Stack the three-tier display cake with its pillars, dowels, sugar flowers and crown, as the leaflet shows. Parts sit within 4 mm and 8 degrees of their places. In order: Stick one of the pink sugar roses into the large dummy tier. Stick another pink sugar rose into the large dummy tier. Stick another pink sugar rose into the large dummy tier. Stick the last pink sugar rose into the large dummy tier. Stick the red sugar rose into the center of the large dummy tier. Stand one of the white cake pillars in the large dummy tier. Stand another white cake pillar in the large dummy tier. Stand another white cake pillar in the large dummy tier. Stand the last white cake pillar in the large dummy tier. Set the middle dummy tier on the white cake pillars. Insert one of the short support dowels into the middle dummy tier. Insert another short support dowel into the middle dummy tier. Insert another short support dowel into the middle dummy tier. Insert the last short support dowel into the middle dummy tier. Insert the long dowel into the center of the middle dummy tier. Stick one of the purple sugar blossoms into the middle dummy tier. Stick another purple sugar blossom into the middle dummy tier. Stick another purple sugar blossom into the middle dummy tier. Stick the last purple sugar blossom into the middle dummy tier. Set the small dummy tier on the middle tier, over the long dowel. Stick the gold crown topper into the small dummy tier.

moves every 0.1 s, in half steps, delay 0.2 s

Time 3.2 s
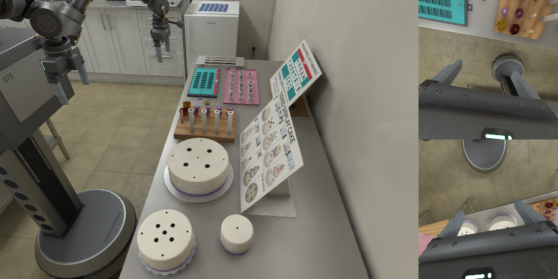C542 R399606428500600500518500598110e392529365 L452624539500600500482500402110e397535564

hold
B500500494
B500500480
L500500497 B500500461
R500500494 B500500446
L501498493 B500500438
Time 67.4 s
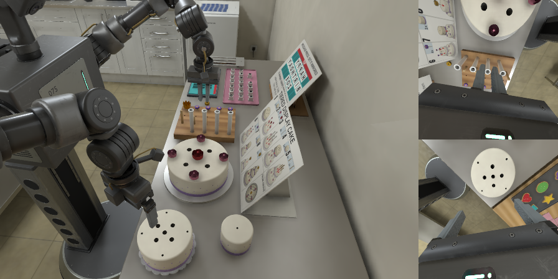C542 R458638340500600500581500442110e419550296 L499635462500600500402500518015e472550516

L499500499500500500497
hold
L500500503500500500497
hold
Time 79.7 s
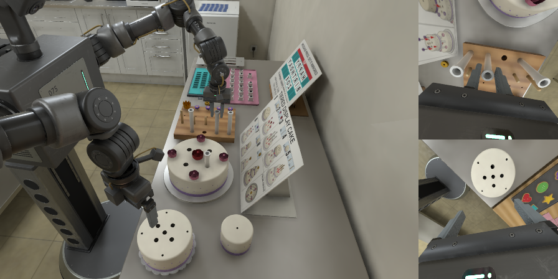C542 R458638340500600500581500442110e419550296 L513664476500600500402500518030e479569520

L500500500500500500497
hold
L500498500500500500497
hold
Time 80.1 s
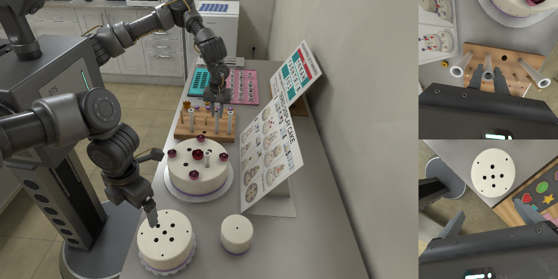C542 R458638340500600500581500442110e419550296 L513664476500600500402500518024e479569520

hold
L500490500500500500497
L500470500
L497444497
L496422493e480448497
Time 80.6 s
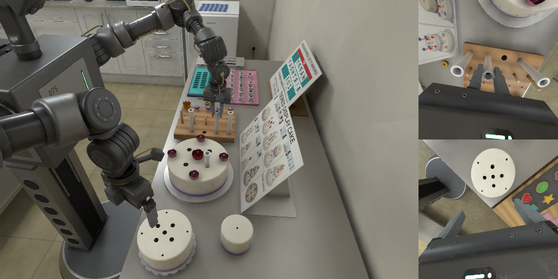C542 R458638340500600500581500442110e419550296 L513662476500600500402500518023e479567520

L487410479
L479404456
L466410432
L461420415
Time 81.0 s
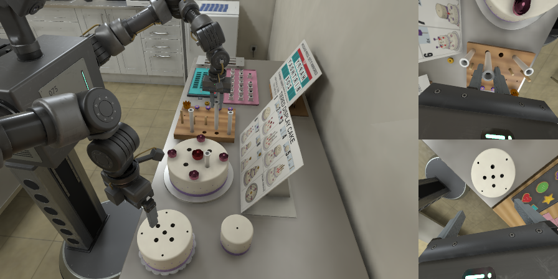C542 R458638340500600500581500442110e419550296 L511647472500600500402500518023e475558519

L454432405
L452442401e492456429
L448450396e491460425
L448456394e485456416
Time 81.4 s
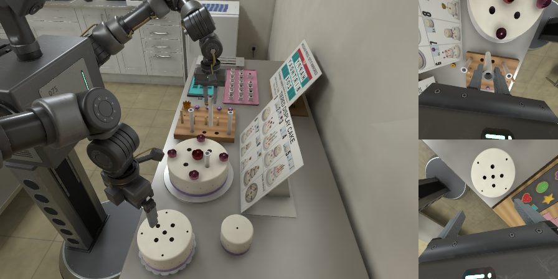C542 R458638340500600500581500442110e419550296 L503633455500600500402500518023e474549508

L447464392e481458412
L447472392e481466409
L445486391e486484409
L447500389e492498407
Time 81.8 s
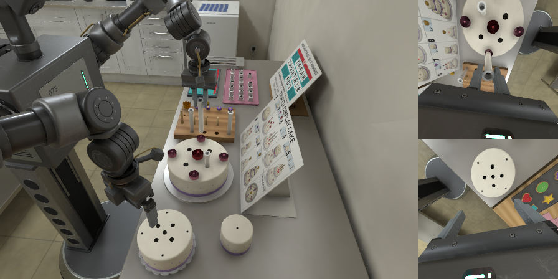C542 R458638340500600500581500442110e419550296 L494626435500600500402500518023e471541492

L451520396
L457542408
L466560432
L482560462
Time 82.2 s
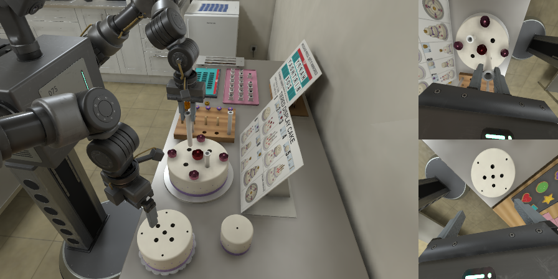C542 R458638340500600500581500442110e419550296 L485629416500600500402500518023e470543475

L492546486
L497524500
L499508501
hold
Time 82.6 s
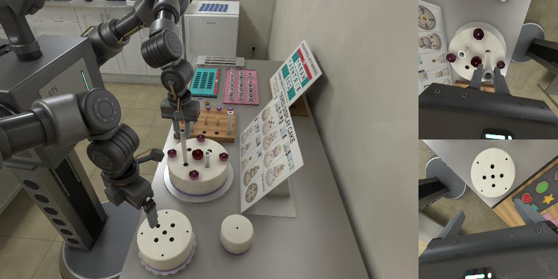C542 R458638340500600500581500442110e419550296 L482638410500600500402500518023e473549469

hold
L500510500
L503520500
L501526501
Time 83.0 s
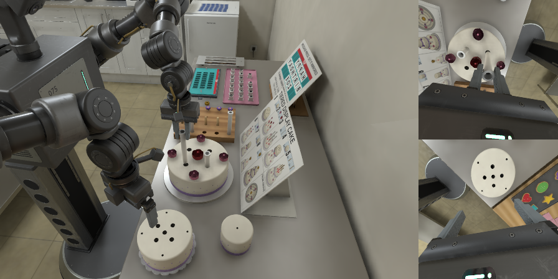C542 R458638340500600500581500442110e419550296 L482639410500600500402500518023e473549470

L501526501
L500540500
L500554500
L499568499e516538487
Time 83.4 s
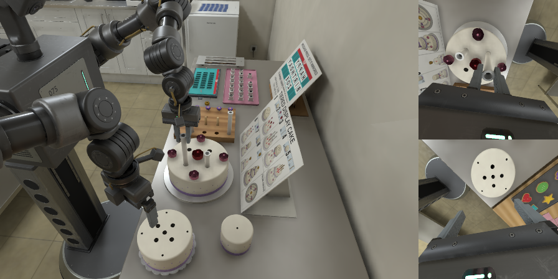C542 R458638340500600500581500442110e419550296 L482644411500600500402500518023e475553469

L500570500
L499564501
L499554501
L499534501
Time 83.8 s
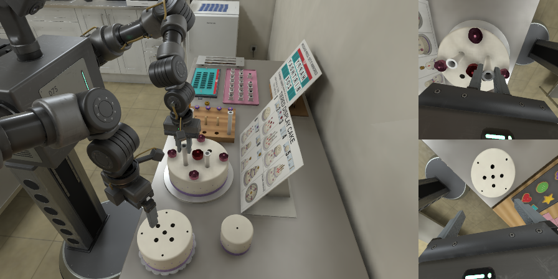C542 R458638340500600500581500442110e419550296 L482657410500600500402500518023e478561467

hold
hold
hold
L500500500500500500512
hold
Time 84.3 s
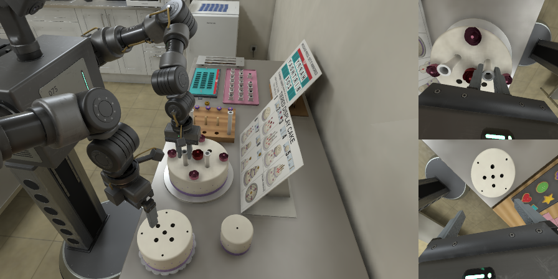C542 R458638340500600500581500442110e419550296 L482661411500600500402500518023e479564466

hold
hold
L500488500
L500470500
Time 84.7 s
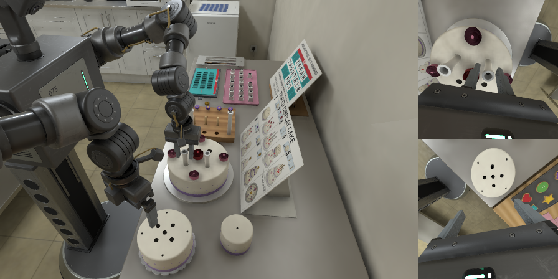C542 R458638340500600500581500442110e419550296 L482661410500600500402500518035e479564466

L501448501
L499436504
L500436523
L501444552e491454557
